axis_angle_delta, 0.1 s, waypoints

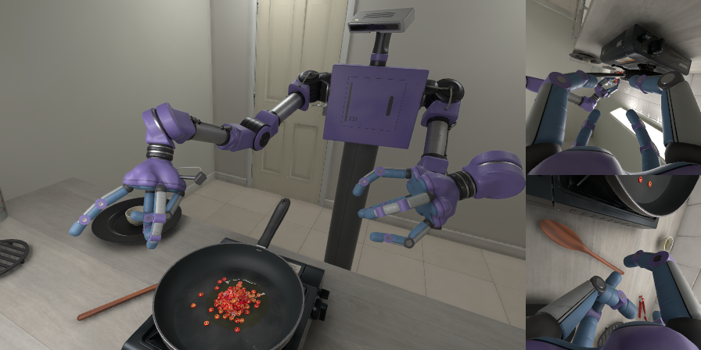R 859 -493 1051, 52 10 -85, 64 -71 31, 85, tips 0 35 122, 39 0 178, 0 139 161, 7 0 164. L 704 -24 1125, 23 -89 -40, 44 46 -77, 84, tips 0 52 179, 52 0 179, 0 -51 179, -51 0 178. Camera 1289 -127 1449, -88 -22 -41, -26 96 5

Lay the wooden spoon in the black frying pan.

right position: 0.0 0.0 0.0; rotation: 0.15 0.11 0.98 0.5; gripper: 8.5; thumb: 0.0 0.0 0.0; index: 0.3 0.0 0.1; middle: 0.0 0.0 0.0; ring: 0.0 0.0 -0.1
left position: 0.0 0.0 0.0; rotation: 0.29 -0.02 -0.96 0.3; gripper: 8.4; thumb: 0.0 0.1 -0.1; index: 0.0 0.0 0.0; middle: 0.0 0.0 0.0; ring: 0.0 0.0 0.0
